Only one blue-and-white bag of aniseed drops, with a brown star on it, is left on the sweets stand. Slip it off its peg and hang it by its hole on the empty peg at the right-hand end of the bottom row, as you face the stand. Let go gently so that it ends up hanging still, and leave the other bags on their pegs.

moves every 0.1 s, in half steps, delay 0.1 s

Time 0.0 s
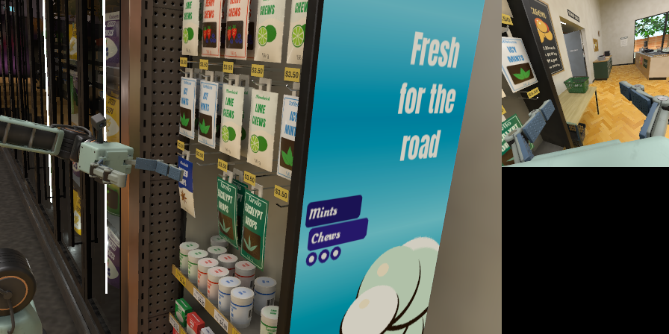C514 R455559462580507440441489420138e344537439

hold
Re512498491
Re529494479
Re539492472
Re545492471
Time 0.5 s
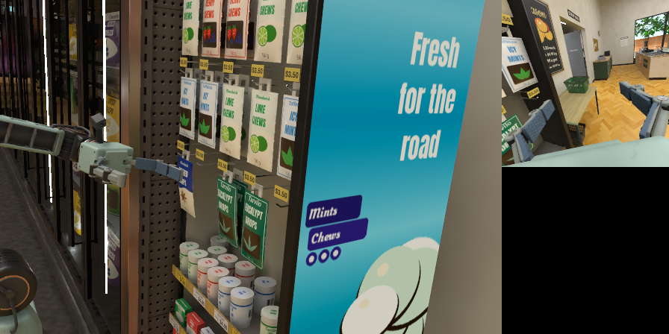C514 R455559462580507441441489420138e350536435

Re545492474
R500500500e544492476
Re542494479
Re543496480
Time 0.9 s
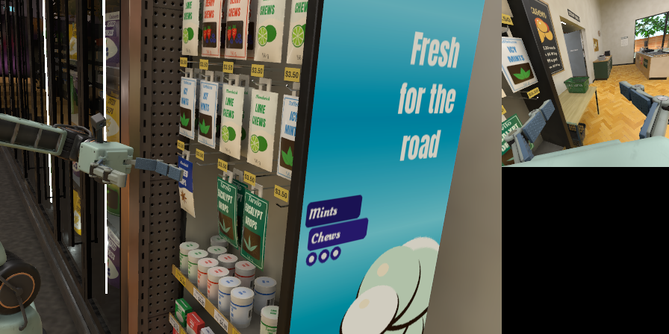C514 R455559462580507441442489420138e359535429

R500500500e545498481
R499498502e545498481
Re545500484
R498500499e545500484
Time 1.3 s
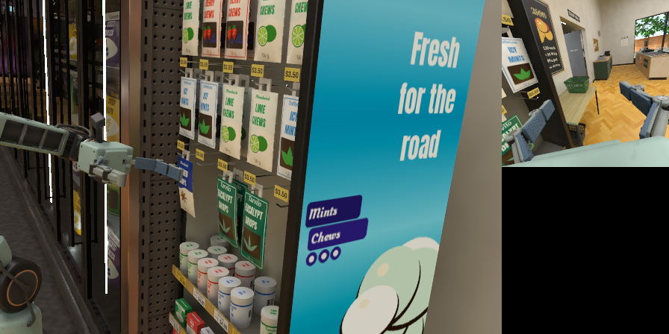C514 R455559463580508441442489420138e369535425

Re545500484
R499500504500500500460e544500489
R497502520502494501460e540500498
R494504544502488504460e524496508
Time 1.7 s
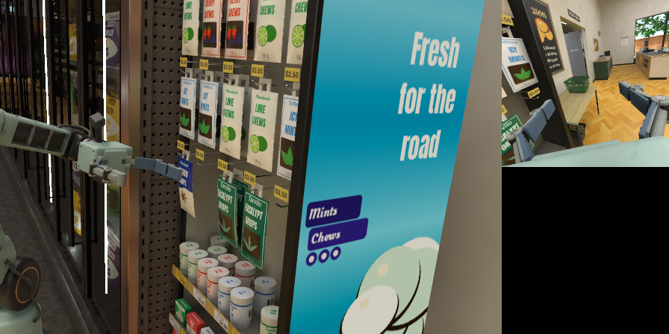C514 R455559464581508442443489418127e378535422

R488508574503480510460e516490522
R484510599503474512460e517488531
R485510605502472514463e516488532
R485512605502470514500e514488531
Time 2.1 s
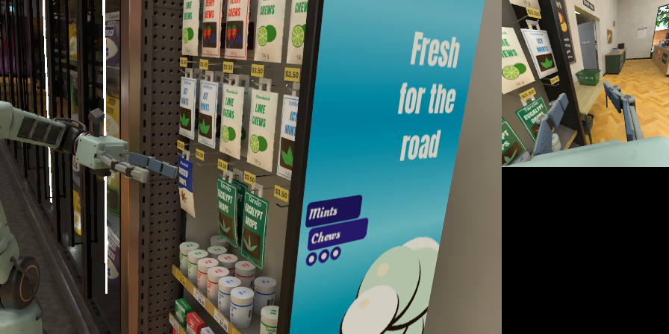C514 R453561480588515455456487411078e381533426

R485512605505470514500e511490531
R485510605505470514500e510490530
R485510607505468514500
R484512606505468514500
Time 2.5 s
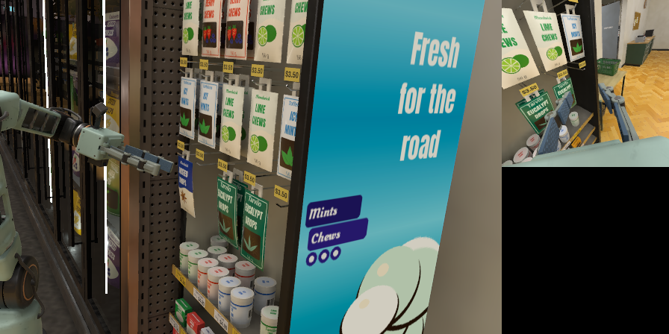C514 R449563506594526478481486403063e384530436

R483512603502470514500
R485510605502470514500
R485510605505470514500
R484510602505470514500
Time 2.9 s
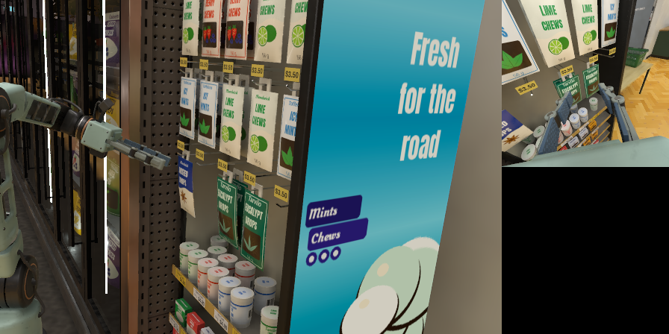C514 R446566529593537499504487401063e384528444

R483510603505468514500
R485510605505468514500
R485510605505468514500
R485510605503468512500
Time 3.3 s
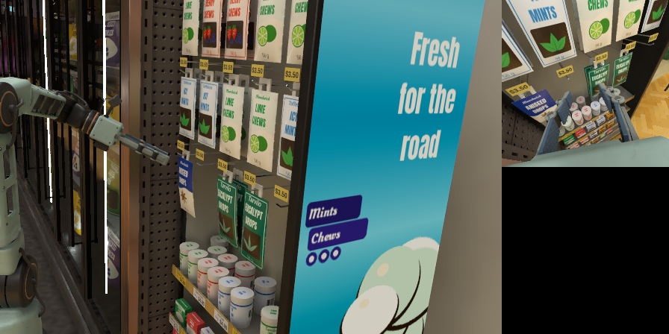C514 R442568549588545518524491403063e383527449

R483510603505470514500
R484510599505470514500
R488508587504474511500
R492506569504478508500
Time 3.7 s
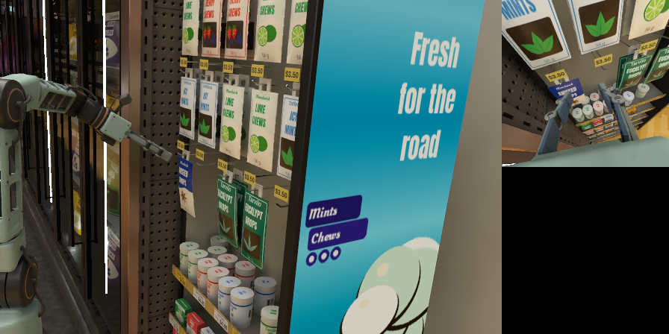C514 R438570574576553538547497412063e382527460

R494504544504486505500
R497500523503492502500
R500498510502496501500
hold
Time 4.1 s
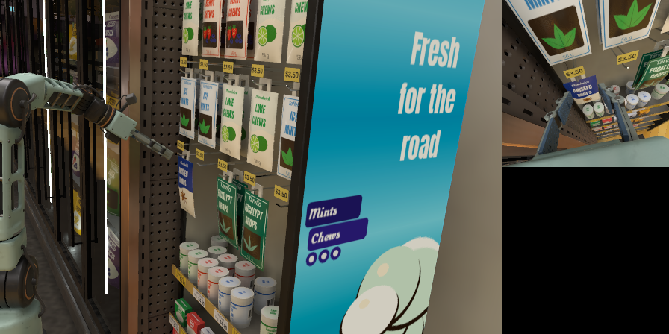C514 R437570581571554545553500415063e382527463

hold
hold
hold
R500502500
hold
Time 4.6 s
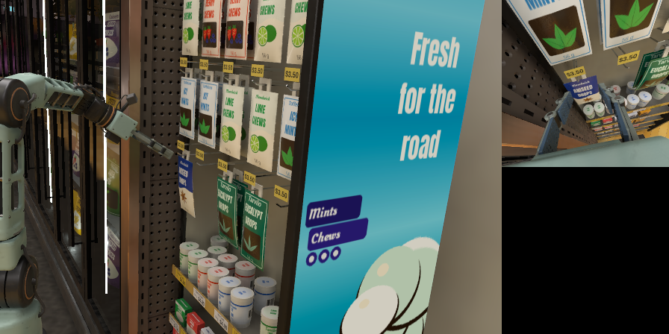C514 R437570580571554545553500415063e382527462

R500500500
R500498500
Re511500499
hold
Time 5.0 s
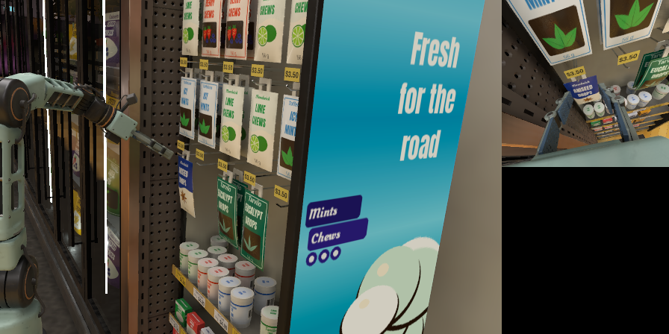C514 R438570580571554545553500415063e382527462

R497500500
Re511500499
R500498500
hold
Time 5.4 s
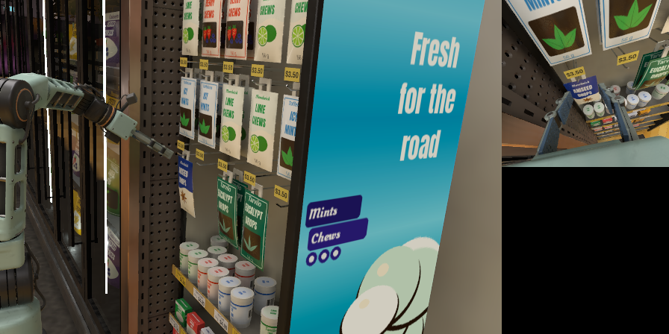C514 R437571581571555545553500415063e385527462

Re514502498
R498498499
Re517500498
R500498500501500498500
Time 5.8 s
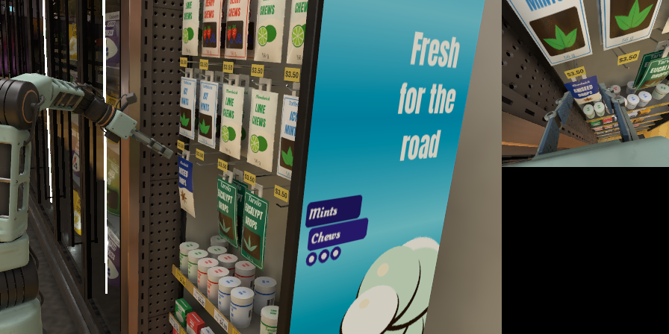C514 R438570580571555545553500415063e388527462

Re521502499
R501498498e528504499
Re528504499
R501498498e530504500
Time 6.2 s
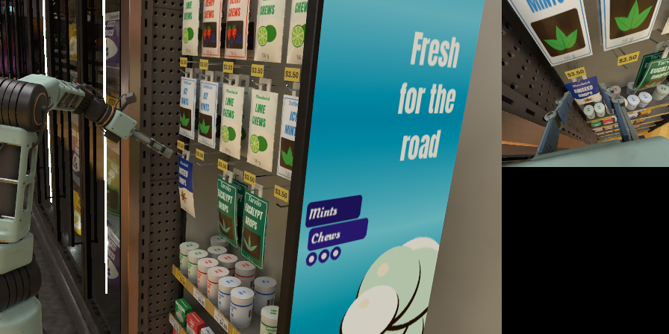C514 R438571580571554545553500415063e392527462

Re536506503
R501498498e545508504
Re551510506
R502500501e548512510
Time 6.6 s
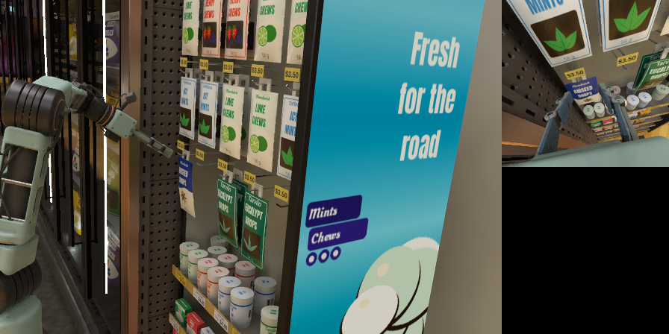C514 R438570580571554545554500416063e403529463

R509502507e527508511
R518504516e503502512
R524504521
R530504526
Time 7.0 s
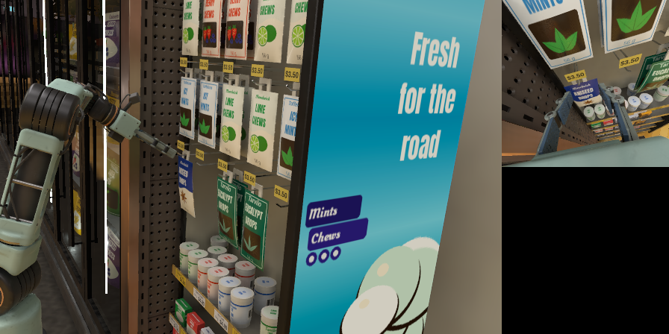C514 R441571583571554544553499415063e405530466

R535506530e507504523
R538506532e532512527
R548504532e544516529
R558502530e541518529
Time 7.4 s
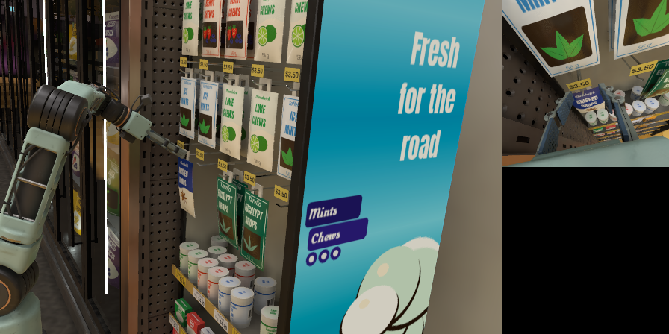C514 R446573590570555546555499417062e410532471

R573500526
R581496517504508498500
R549514505
R504514495
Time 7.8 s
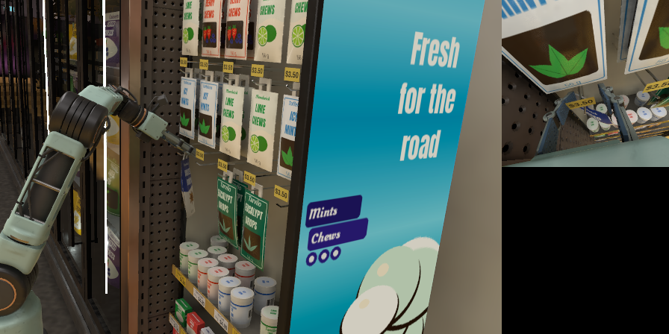C514 R456574595570555546555500416061e415535475

R489512489
R485504486
R478502483
R473496479
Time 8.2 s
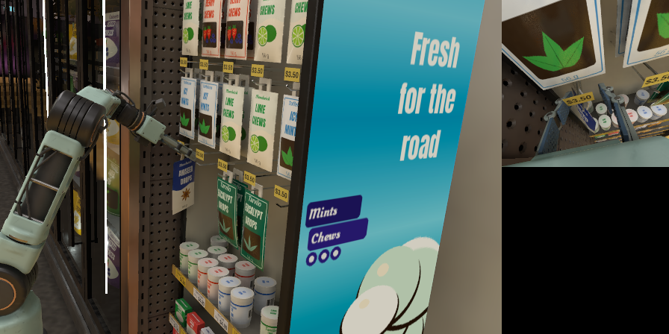C514 R454576593571555545553500415063e413534474

R481486482
R478480483
R481482482
R482490484
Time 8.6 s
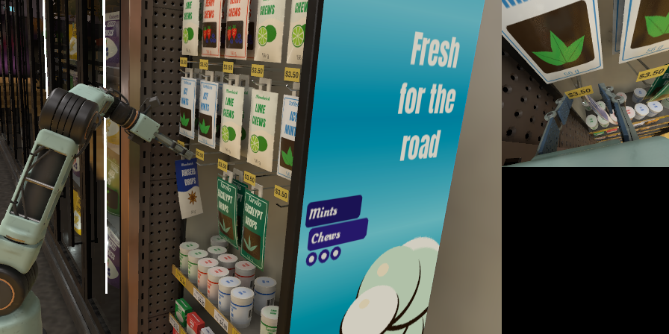C514 R450574591571555544553500415063e411532472

R485496486
hold
R495496491
hold
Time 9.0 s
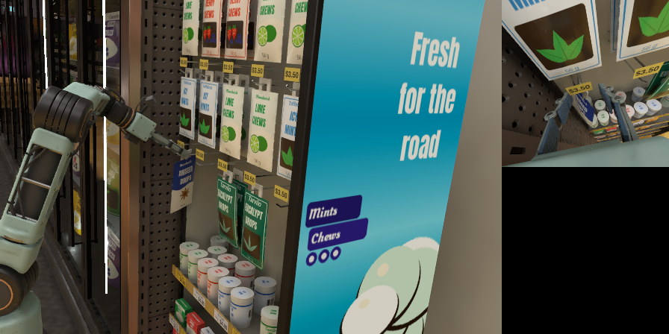C514 R449574590571555545553500415063e409532471

hold
hold
hold
hold
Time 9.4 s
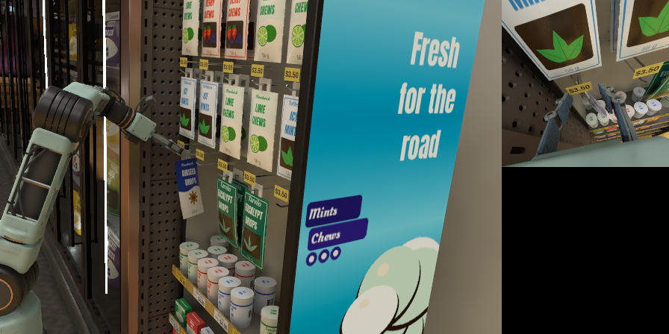C514 R449574590571555545553500415063e409532471

hold
hold
hold
hold
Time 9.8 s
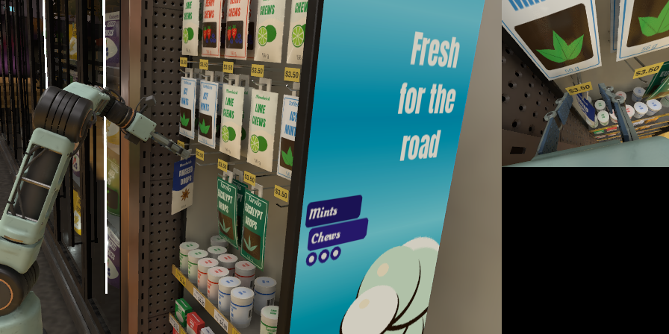C514 R449574590571555545553500415063e409532471

hold
hold
hold
hold
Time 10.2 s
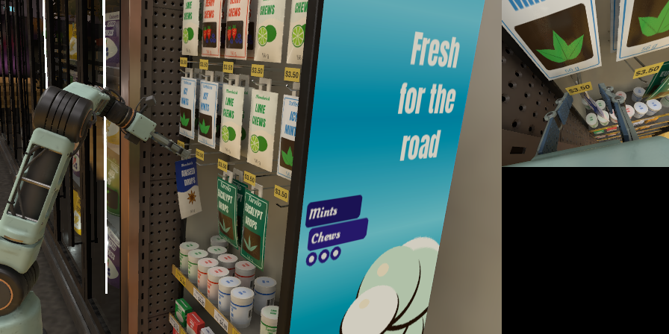C514 R449574590571555545553500415063e409532471

hold
hold
hold
hold
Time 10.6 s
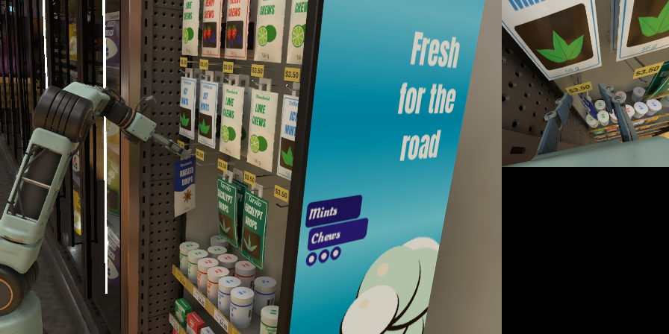C514 R449574590571555545553500415063e409532471

hold
hold
hold
hold
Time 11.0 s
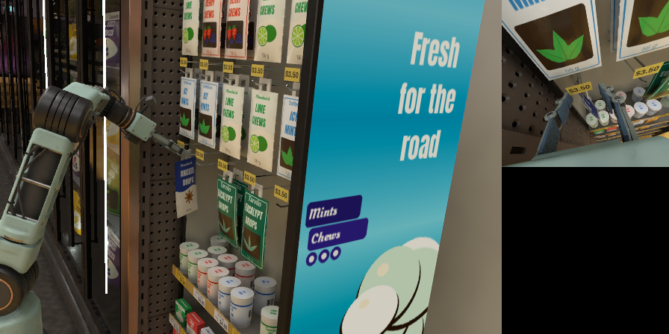C514 R449574590571555545553500415063e409532471

hold
R492496497
R486496499
R477498497501500498500
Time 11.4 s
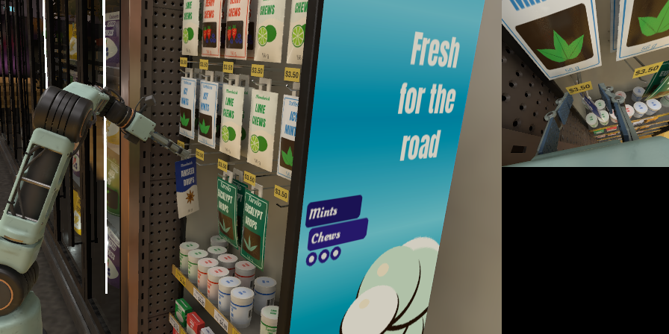C514 R447573590571555545553500415063e409532472

R474502495501500498482
R470502497500500500500
R470500502
R475502509
